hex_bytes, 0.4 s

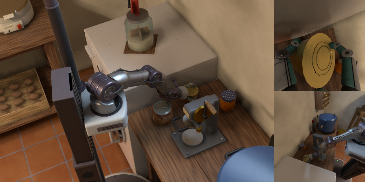R 145 1601 1527, 61 56 57, 80 -41 -44, 81, tips 0 -55 124, 29 17 125, -46 27 126. Camera 2405, -7 71 70, 99 10 0

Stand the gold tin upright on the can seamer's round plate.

86D8707827F77F980D7D98007EF7FA80E80580D7EC7ED806
